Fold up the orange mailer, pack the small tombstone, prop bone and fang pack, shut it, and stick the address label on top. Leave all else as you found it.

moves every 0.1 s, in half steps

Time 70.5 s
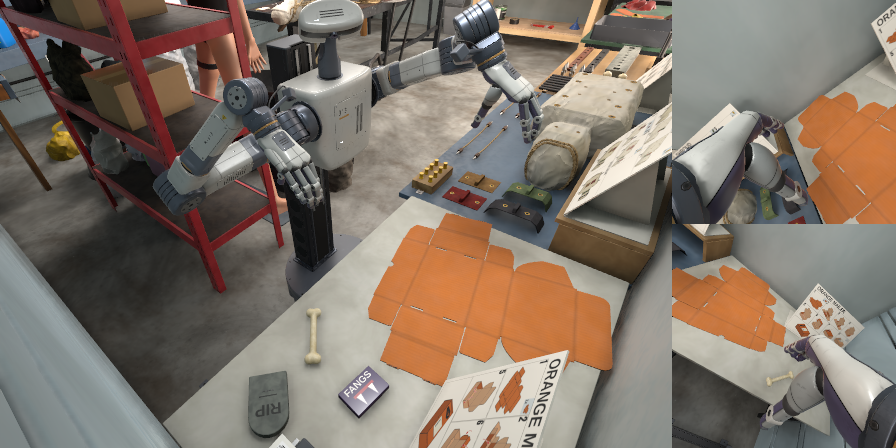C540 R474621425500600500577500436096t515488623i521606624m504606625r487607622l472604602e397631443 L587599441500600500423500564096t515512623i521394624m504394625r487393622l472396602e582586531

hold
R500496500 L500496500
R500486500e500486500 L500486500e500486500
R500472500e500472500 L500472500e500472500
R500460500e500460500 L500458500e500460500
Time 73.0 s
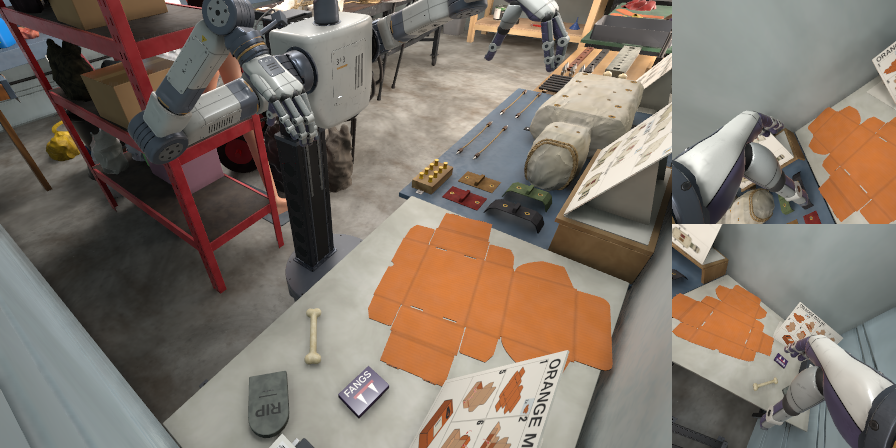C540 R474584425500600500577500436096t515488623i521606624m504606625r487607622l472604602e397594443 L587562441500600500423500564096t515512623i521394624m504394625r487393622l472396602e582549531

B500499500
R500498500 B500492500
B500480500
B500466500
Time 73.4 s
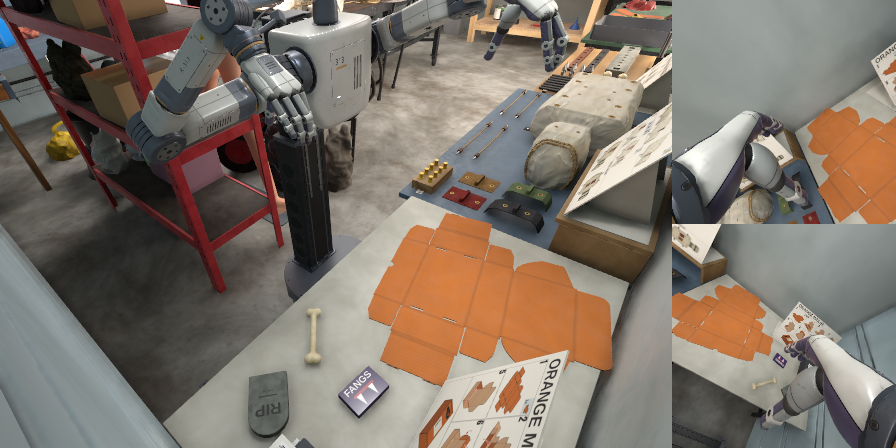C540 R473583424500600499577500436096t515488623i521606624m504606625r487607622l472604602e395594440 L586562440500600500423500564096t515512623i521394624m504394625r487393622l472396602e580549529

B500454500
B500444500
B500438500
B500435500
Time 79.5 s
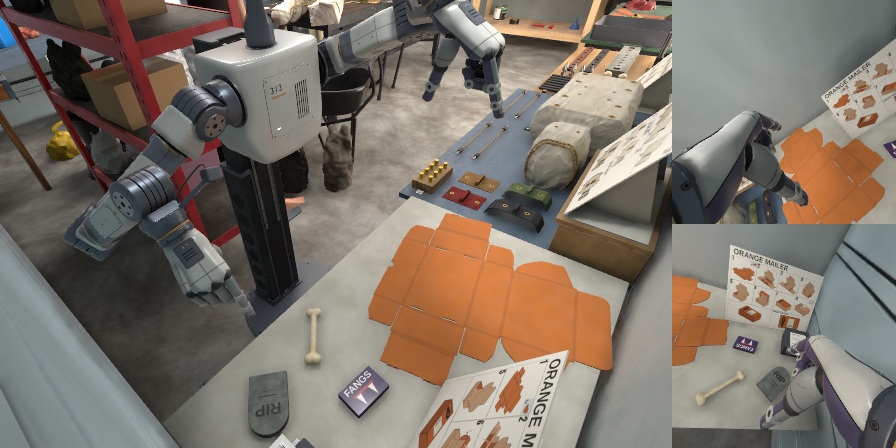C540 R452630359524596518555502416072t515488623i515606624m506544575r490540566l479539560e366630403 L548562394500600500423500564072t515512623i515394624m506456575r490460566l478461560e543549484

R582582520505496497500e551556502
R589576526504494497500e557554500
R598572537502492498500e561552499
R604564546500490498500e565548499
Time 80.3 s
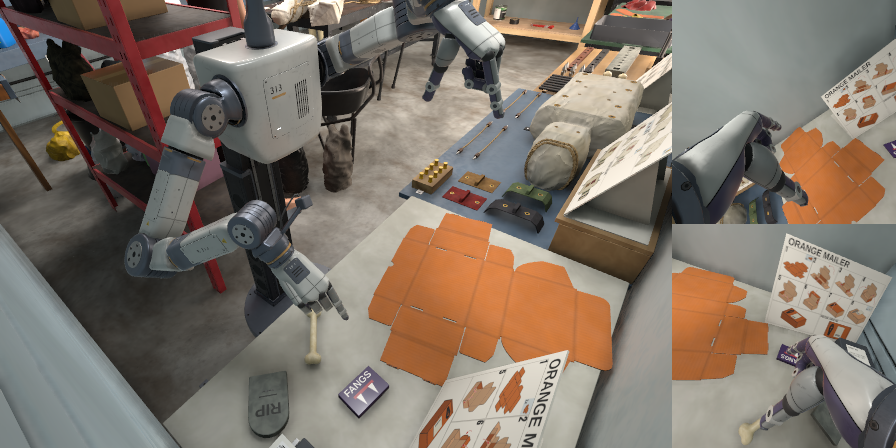C540 R491656377522595521566501425072t515488623i515606624m506544575r490540566l479539560e392649402 L548562394500600500423500564072t515512623i515394624m506456575r490460566l478461560e543549484

R598528580489480498500e569524498
R593520583487480499500e569520498
R589514586485480497500e569514496
R583508587483480495500e567510496
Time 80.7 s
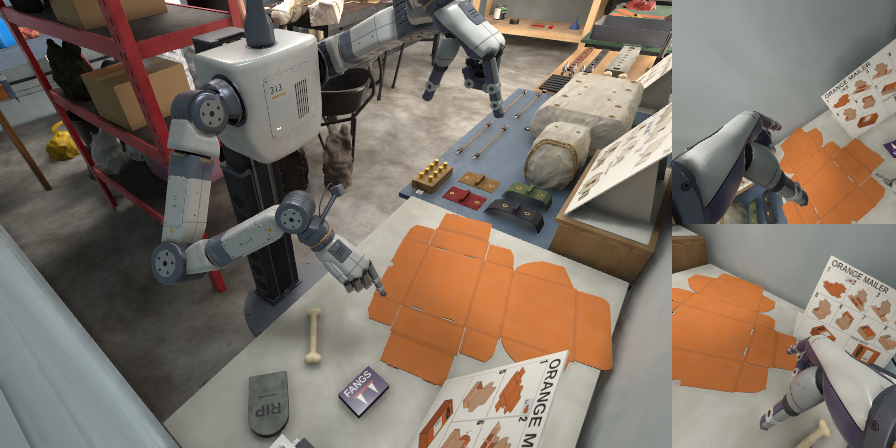C540 R509661393521597515575494434072t515488623i515606624m506544575r490540566l479539560e406653402 L548562394500600500423500564072t515512623i515394624m506456575r490460566l478461560e543549484

R578502588483478495500e565508497
R569498586482478493500e563504497
R563494585482480493500e558502496
R554492583482480492500e554498497
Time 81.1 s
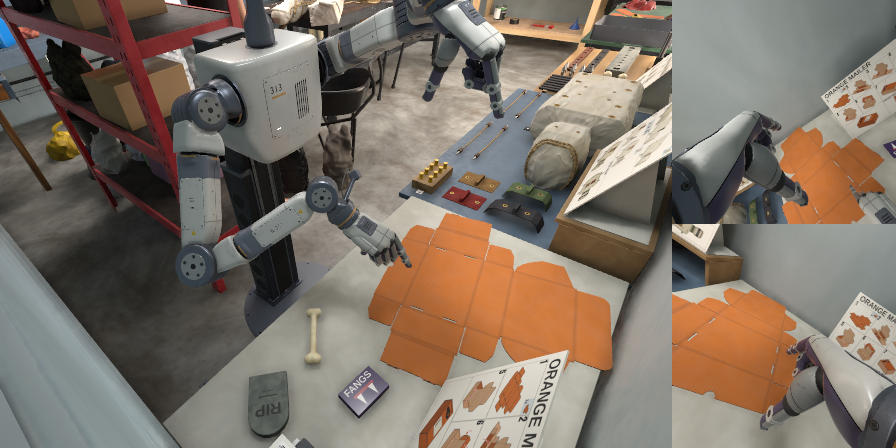C540 R524661411523597506584484448072t515488623i515606624m506544575r490540566l479539560e419654401 L548562394500600500423500564072t515512623i515394624m506456575r490460566l478461560e543549484

R547490578484480491500e551496498
R540492573484482493500e546496496
R535492568484484493500e545494499
R529492561486484493500e538494498
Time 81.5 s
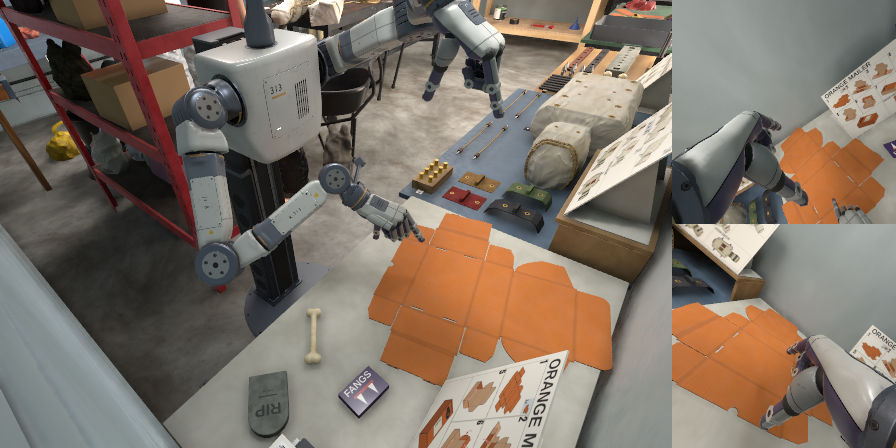C540 R532659425528596498588474461072t515488623i515606624m506544575r490540566l479539560e429653401 L548562394500600500423500564072t515512623i515394624m506456575r490460566l478461560e543549484

R524492556488486492500e535494499
R518492547489488494500e530494498
R514492540491488494500e524494499
R511494532493490495500e518494498
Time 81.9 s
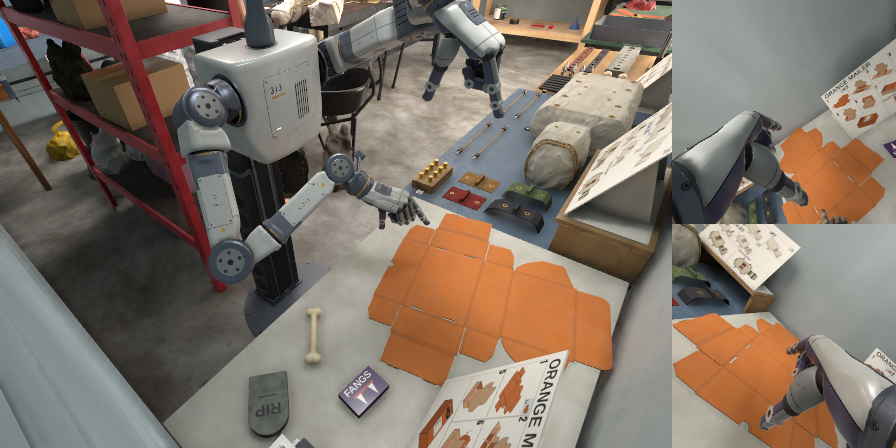C540 R537657435533594493590467472072t515488623i515606624m506544575r490540566l479539560e435652401 L548562394500600500423500564072t515512623i515394624m506456575r490460566l478461560e543549484

R507496525495494497500e514496499
R506498517496496499500e510496500
R502500510e504498499
Re502500498
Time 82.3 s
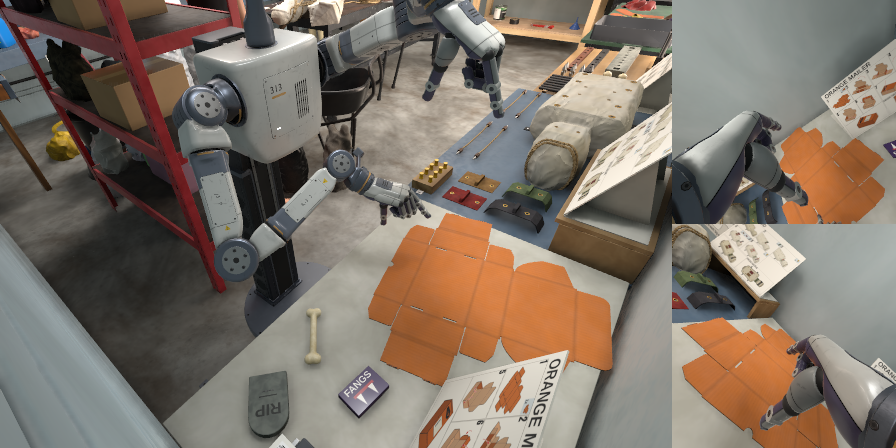C540 R538657439534593491590465476072t515488623i515606624m506544575r490540566l479539560e438651401 L548562394500600500423500564072t515512623i515394624m506456575r490460566l478461560e543549484

hold
hold
hold
R500502500t500502501i500498501 L510538510500512498500t500498501i500502501e536510527
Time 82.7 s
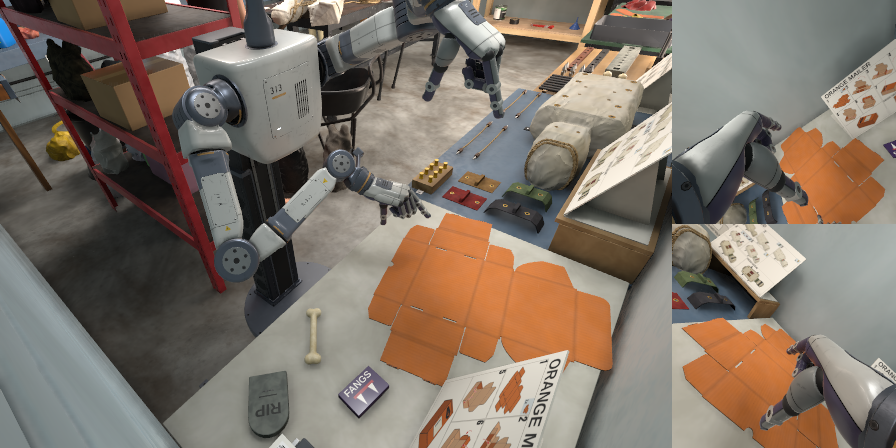C540 R538657439534594491590465476072t515488623i515606624m506544575r490540566l479539560e438651401 L548562394500600500423500564072t515512623i515394624m506456575r490460566l478461560e543549484

R500504500500500498500t500505501i500496501r500501499 L521578522501524496500t500488502i500511502e567530549
R500506502t500515504i500485504m500500497r500501498l500501498 L531604532503530495500t500488501i500512501e581552557
R500506502t500506501i500496501m500499500r500501500l500501500 L533602530503532495500t500487501i500510500e572562552
R498506500t500508502i500495501m500499499r500500499l500500499 L528600529501532496500i500505498e566566550
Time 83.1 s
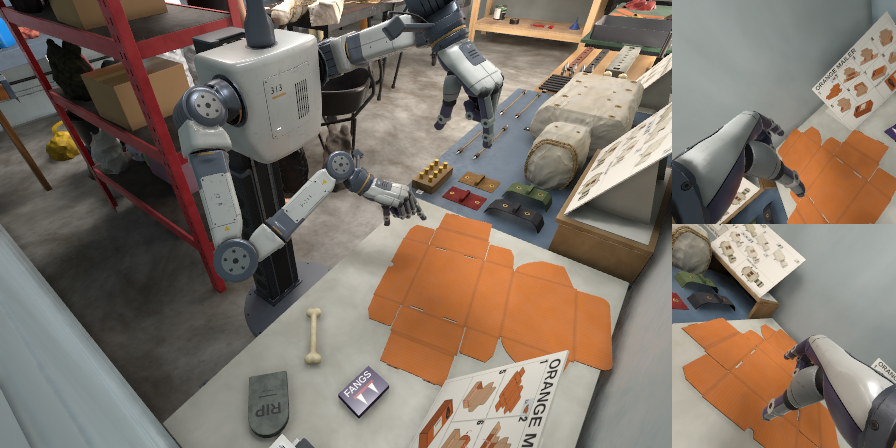C540 R538657439535593491590464476057t515497626i515594627m506544573r490540565l479539559e437651401 L552577399503600501434501575056t515502625i515407627m506456575r490460566l478461560e557557494

R498506498t500497498i500505498m500500501r500500501l500500501 L524600528501532496500i500509488e558564551
R498506500t500499499i500504498 L524600528501530494500t500500497i501512482e549562551
R498506500i500501498 L528600529503530493500t500496493i501510485e541560551
R500506500t500502499 L528600529503532495500t500491485i500502492e537562551
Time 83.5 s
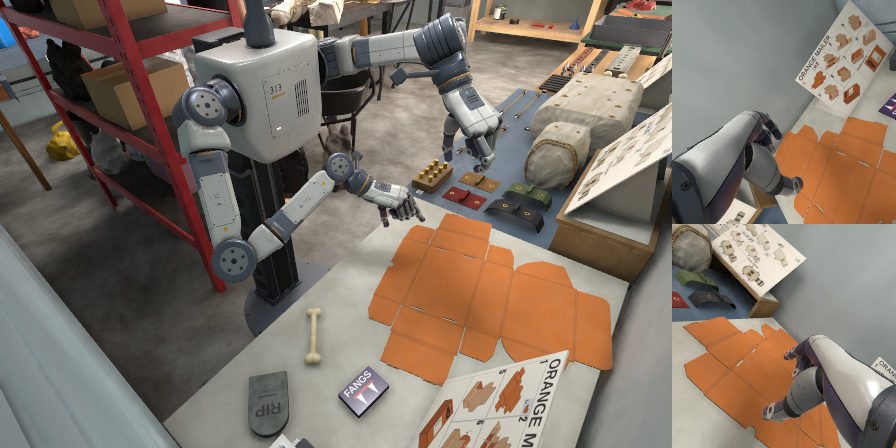C540 R537659439535593491590464476056t515498625i515593627m506544574r490540566l479539560e436652401 L557597404508600501452503588042t515495624i516421611m506456575r490460566l478461560e567570504

R500504500t500503500i500496498 L528600529501532496500t501490484i500502498e533562550
R498504500t500504500i500500499 L526600527501530496500t500493493i500502499
R498508500t500504499i500496496 L527600529501530496500t499494502i501509498m500500498r500499498l501500498
R500508500 L528598529501530496500t500499498i500500501m500501500r500499500l501500500
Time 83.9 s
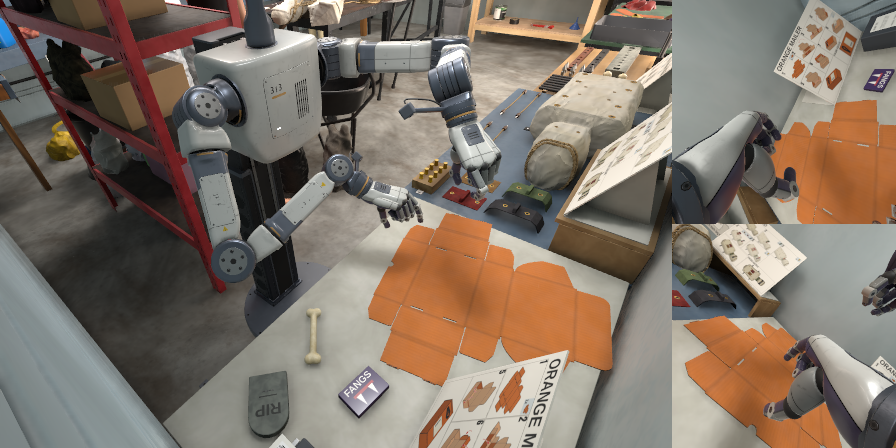C540 R537660439535593491590464476050t515502624i516590625m506544574r490541566l479539560e435652401 L563619410512599500475503597027t516483611i517426607m506456574r490460566l478461560e572582514

R502512500t499504496i499496493 L528602529501532496500t500495496i500503499m500500499r500500499l501500499
R502514500t500506496i500498499 L528600527501532494500t500501495i499496501m500500501r500500501l500500501e511546543
R500514500t500509500i500493500m500500499r500500499l500500499 L527600529501532494500t500501498
R500514500t500499499i500498496m500500501r499500500l500499500 L527600529503530493500
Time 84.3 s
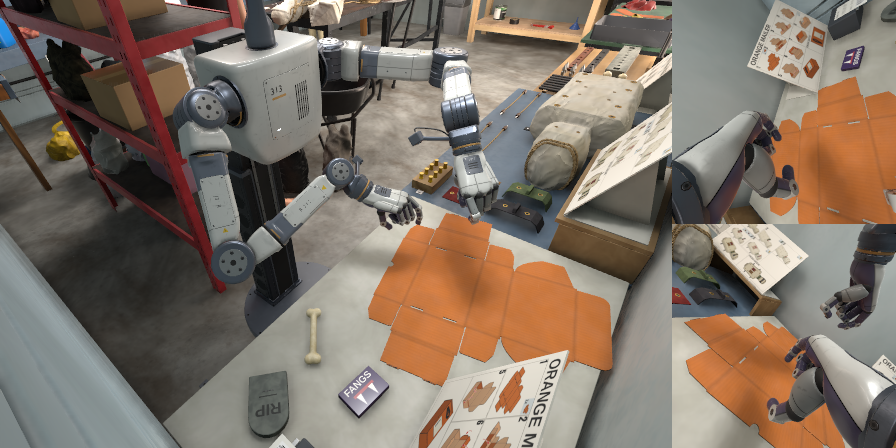C540 R537663439535593491590464476040t515509621i515584621m506544574r490541566l479539560e435653402 L569639416516599498497503600026t516482607i516425607m506456574r490460566l479461560e575593523

R502512500t500501494i500498492m500500501 L527600529503530495500
R502516500t500501490i500500492r500500501 L528600527501530496500
R502516500t499503492i500497493 L528600527501530496500
R502524498t500504492i500497494l500501500e488498502 L524602526501528494500e493540518
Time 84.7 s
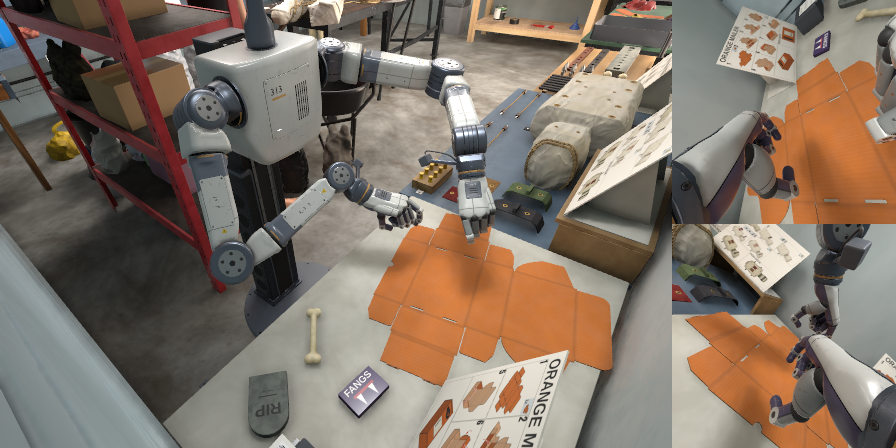C540 R538665439535593491590464476035t515511613i515580611m506544575r490540566l479538560e434654402 L574659422518598496518501598027t516483607i516424607m506456574r490460566l479461560e574603529

R502536498t500503499i500498500m500500499 L519604521501524496500e491540506
R502564500t501508499i501494499m500500497r500500498l501501498 L513604514500516498500e487544499
R500588500t500501500i500499499m500500499r500500499l501500500 L506602507
R500566500t500504499i501496497m500500499r500500498l500500499 L502566502
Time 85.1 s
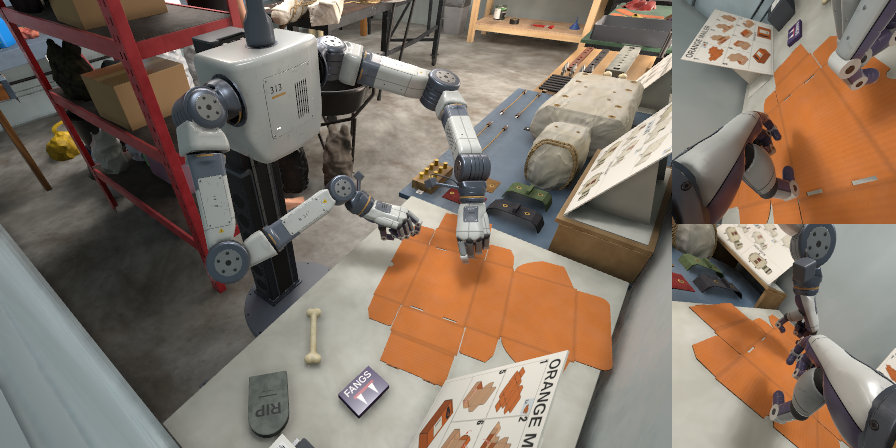C540 R538677439535593491590464476027t516518610i516575608m506544573r490540565l479539559e430655405 L577680425519598494529500596027t516483607i516424607m506456574r490460566l479461560e572611529

R498528500t501498497i500503499m500500502r500500501l500500501 L500526500
R500502502t501499497l500500501
Rt500498498
hold
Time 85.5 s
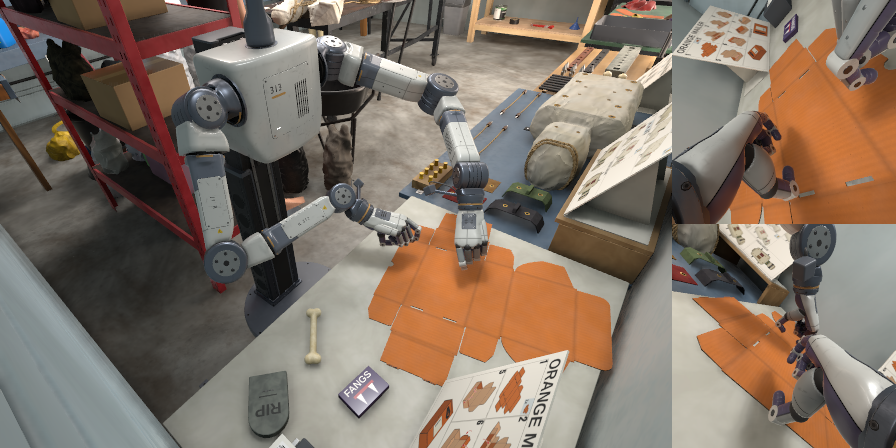C540 R538681439535593491590464476030t516516607i516578607m506544574r490540566l479539560e428656406 L577683425519598494529500596027t516483607i516424607m506456574r490460566l479461560e571613529

hold
R498502500 L496530503
R496506503 L491558506
R495510503 L491566506
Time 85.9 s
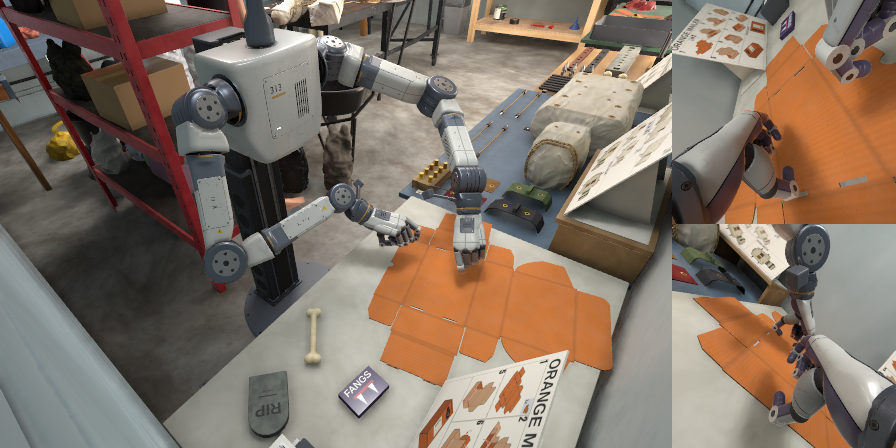C540 R537681439535593491590464476030t516516607i516578607m506544575r490540566l479539560e428657406 L576689426519598494529500596027t516483607i516424607m506456574r490460566l479461560e570616528

R496510503 L496548501
R496510503 L502538500
R495508505 L498534502
R489510506 L489536508502500500500
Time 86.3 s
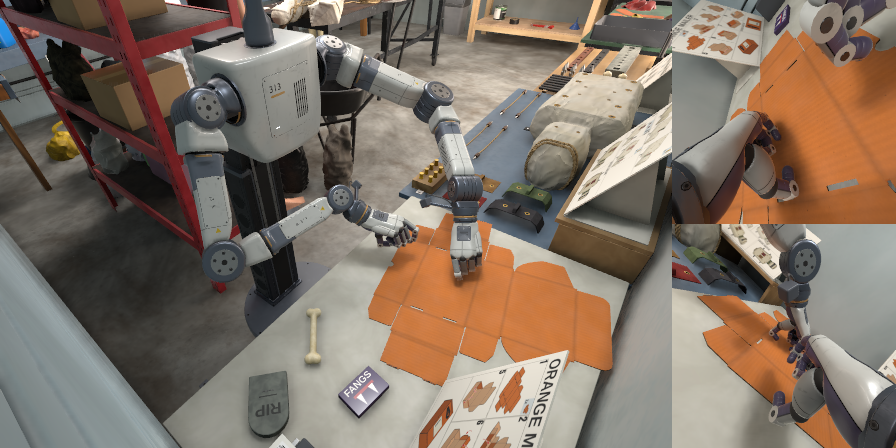C540 R536683441535593490590463476030t516516607i516578607m506544575r490540566l479539560e427657407 L576694426520598493529501596027t516482606i516424606m506456574r490460566l479461560e569619527

R487512507 L480536512
R483514506 L473536516i500499502e500506510
R481510508 L469534519t504501501
R487506505 L473534518t507502501
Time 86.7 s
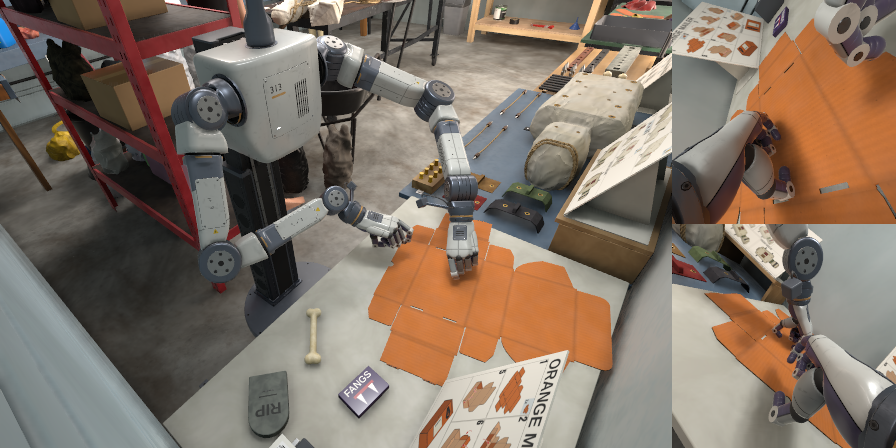C540 R533685442535593491590464476030t516516607i516578607m506544575r490540566l479539560e423658408 L574694426520598492529502596025t511481606i516424606m506456574r490460566l479461560e570618529

Lt508503501i500498503
Li499498504
Lt508504501
Lt509504501
Lt509504501i499497504
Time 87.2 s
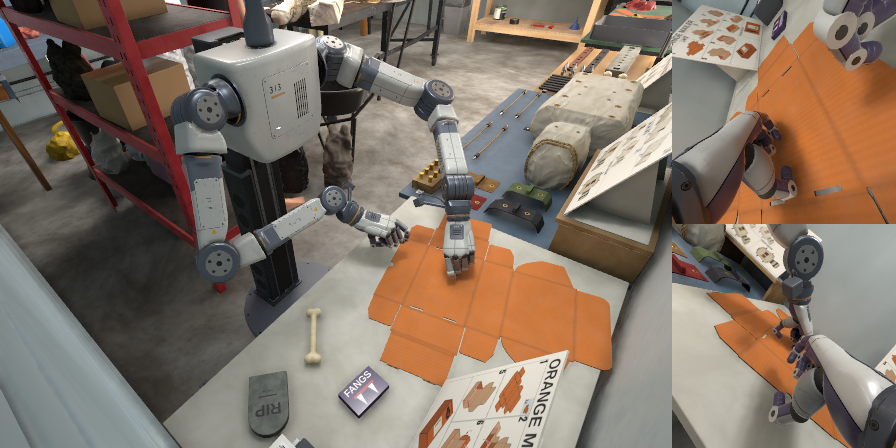C540 R532685443535593491590464476030t516516607i516578607m506544575r490540566l479539560e423658408 L572694427520598492529502596026t514481606i516425607m506456574r490460566l479461560e570619529

Lt509504501
R505502497 Lt509504501i499496504
Li499496504
Lt508504501
Li499495504
hold
Lt507504501
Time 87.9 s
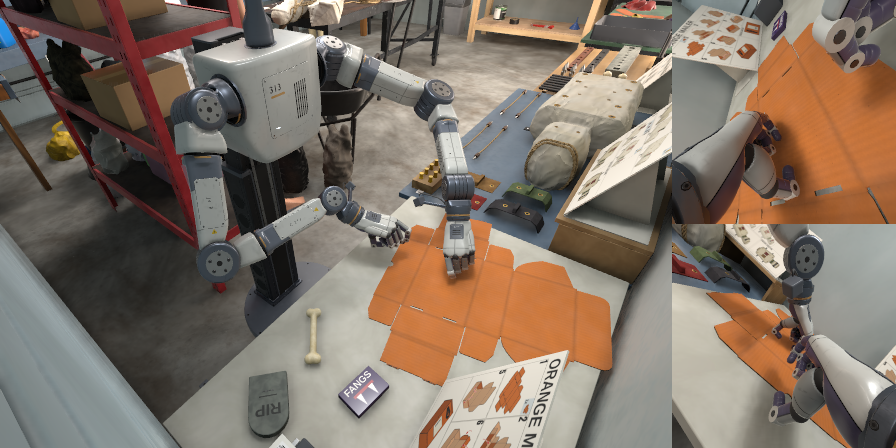C540 R532685443535593491590464476030t516516607i516578607m506544575r490540566l479539560e423658408 L572694427520598492529502596026t517482606i516425607m506456574r490460566l479461560e570618529

R515510493 Li499494504
R533524483
R539534480
R526538486e513500501 Lt506505501i499494504
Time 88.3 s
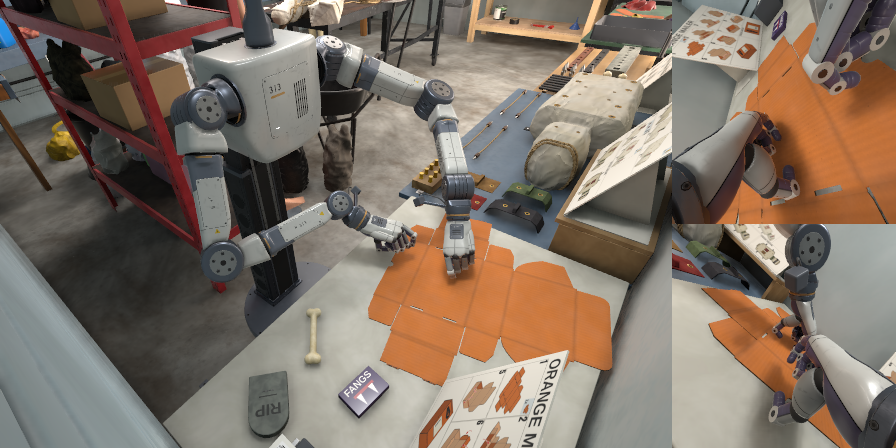C540 R537689440535593490590464476030t516516607i516578607m506544575r490540566l479539560e426659408 L572694427520598492529502596026t517482606i516425607m506456574r490460566l479461560e570618529

R513530493 Li499493504
R509516494
R514510491
R523508485 Lt505505501
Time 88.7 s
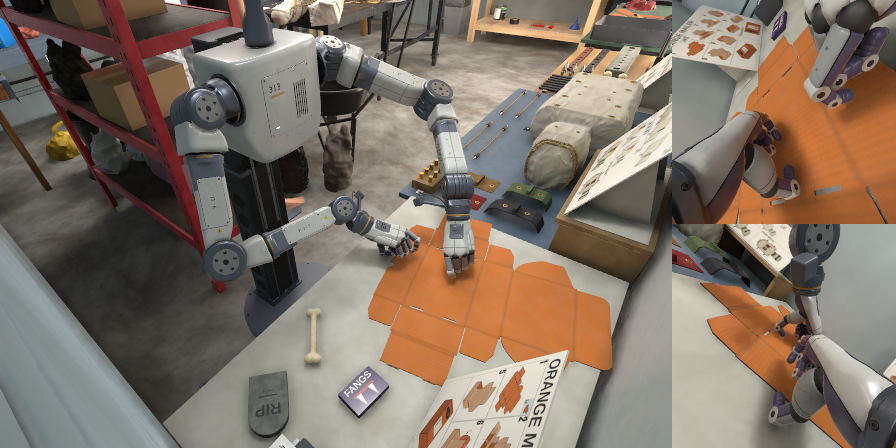C540 R539691440535593491590464476031t516515607i516578607m506544575r490540566l479539560e427658408 L572694427520598492529502596026t518482607i516425608m506456574r490460566l479461560e570618529

R523508485 Li499493503
R519506486 Lt504505500
R520504488t500503499 Li499493503
R520500488t499504498
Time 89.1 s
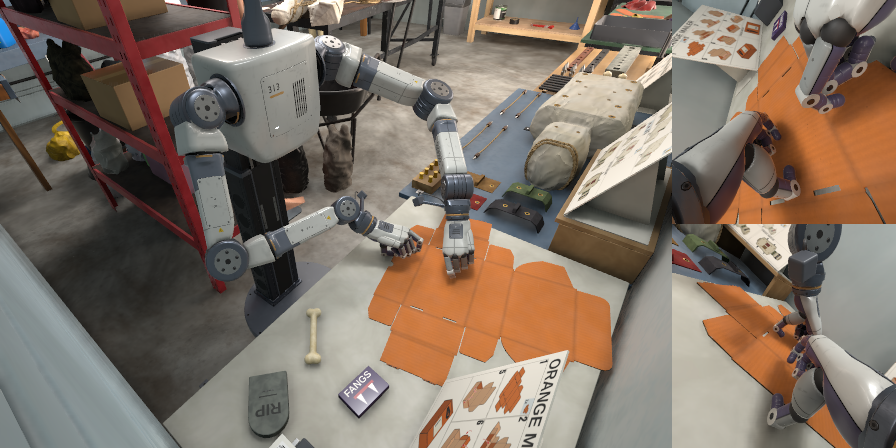C540 R540691439534594491590465476034t517512608i516578607m506544575r490540566l479539560e429658408 L572694427520598492529502596028t518483607i516424608m506456574r490460566l479461560e570619529

R522494487t499506498 Lt503505500
R524488487t498507498
R526480486
R516480490t499502499 Lt501501500i500497501
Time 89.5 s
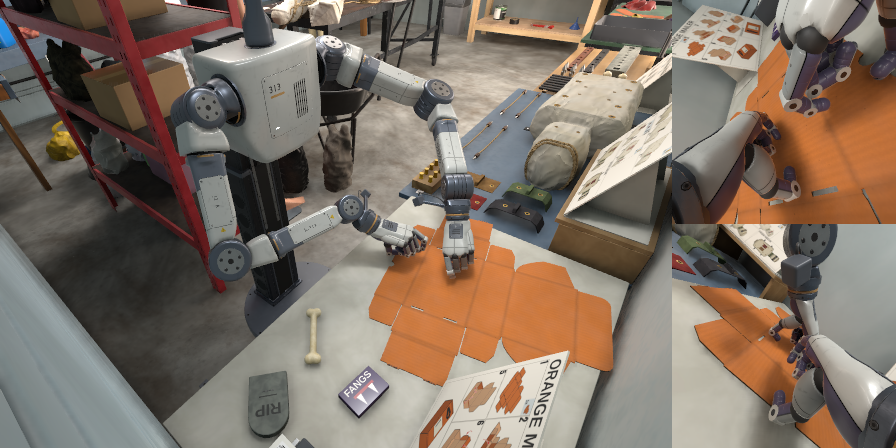C540 R543688438535593491590464476028t516518606i516578607m506544575r490540566l479539560e431657408 L572694427520598492529502596029t518484607i516422608m506456574r490460566l479461560e570618530

R511474492t500498500 Lt499496499i500502499m500500499r500500499l500500499
R512472491t500498501 Lt499493499i501506499m500500497r500500497l501500497
R520470490 Li501507499
R527468484t500499500e527484484 Lm500500497r500500497l501499497
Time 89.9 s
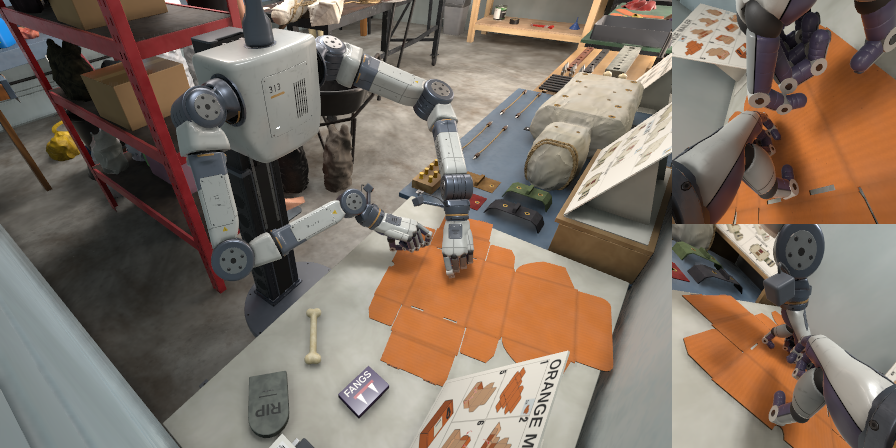C540 R545682436535593490590463476030t516516607i516578607m506544575r490540566l479539560e434656406 L571694428520598493529501596025t516481606i517425606m506456572r490460564l479461558e570619530

R525476484 Lt501497500i500503501m500500497r500500497l501500497
L498534502t501499501i500501502m500500497r500500497
Lt501500501i500500502m500500497r500500497l500500498
Li500499502r500499498
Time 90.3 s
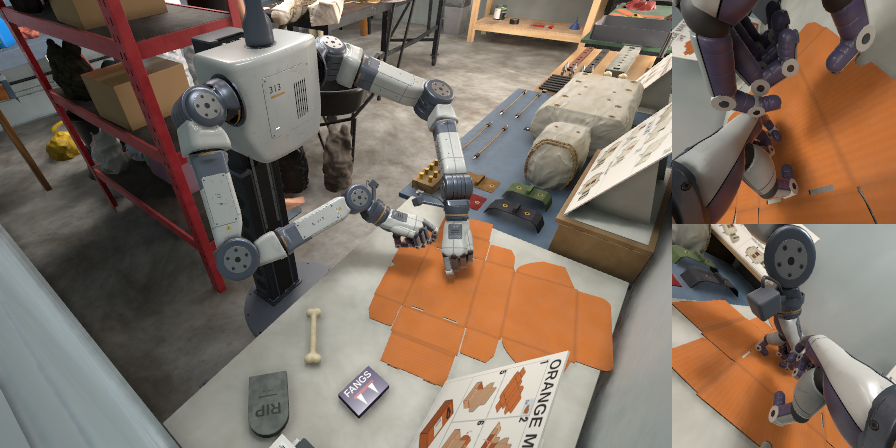C540 R548679435535593490590464476030t516516607i516578607m506544575r490540566l479539560e437654404 L571694428520598493529500596023t515480605i517427605m506456568r490460560l479461554e570618530

Lt501501501r500499500l500499500
Lm500500502r500499502l500500502
Lt501502501i500498502m500500503
R505504495 Lm500500503r500500503l500500502
R505506495 Lm500500502l500500502
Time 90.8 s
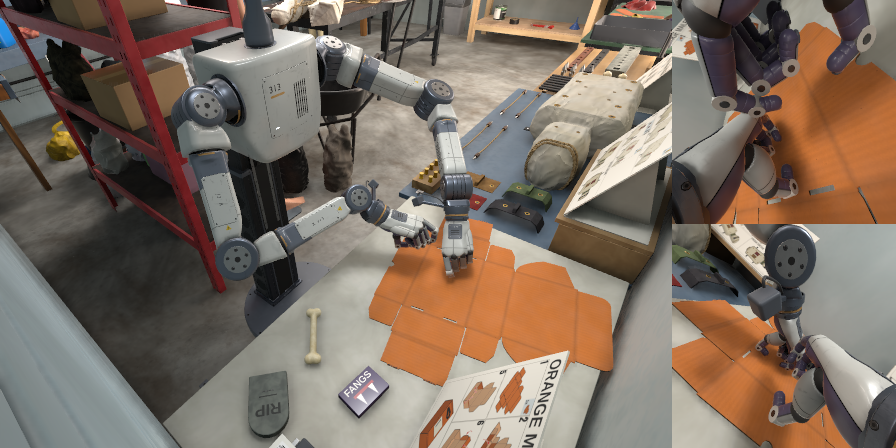C540 R548679435535593490590463476030t516516607i516578607m506544575r490540566l479539560e437654404 L571694428520598494529500596023t515480606i517427605m506456570r490459563l479460556e570618529

Lm500500502
Lr500501501
Ll500500501
Lm500500501r500500501
R500506498
R476518511
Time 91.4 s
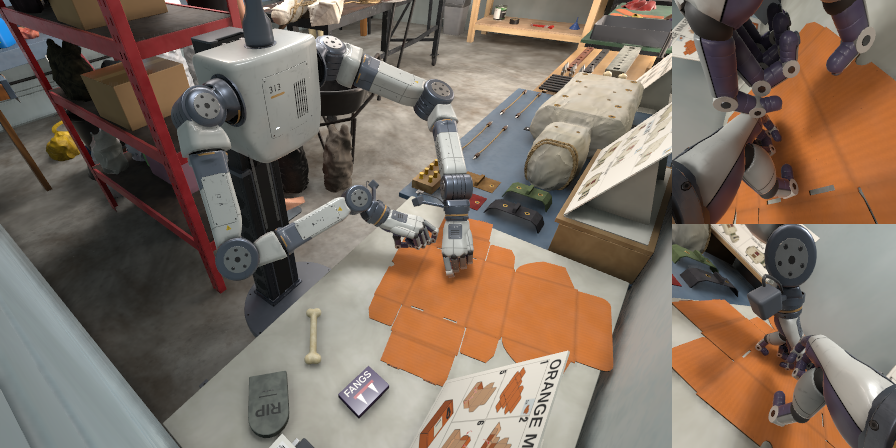C540 R548679435535593490590463476030t516516607i516578607m506544575r490540566l479539560e436654404 L571694428520598494529500596023t515480606i517427605m506456573r491460564l478460558e570618529

R450532525
R448548525 Li499497502
R468556515
R491556504e482510512
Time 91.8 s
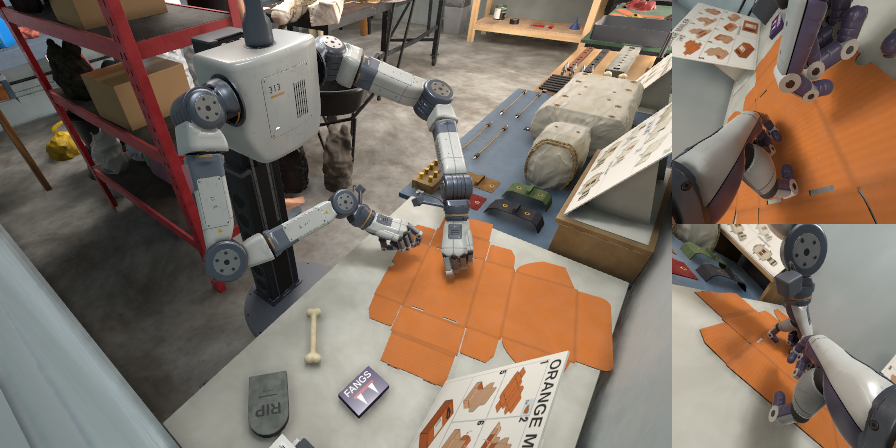C540 R539687439535593490590463476030t516516607i516578607m506544575r490540566l479539560e428658408 L571694428520598494529500596023t515480606i517427605m506456573r491459565l478460558e570618529

R504548497e493506508
R509528494e498502502
hold
hold
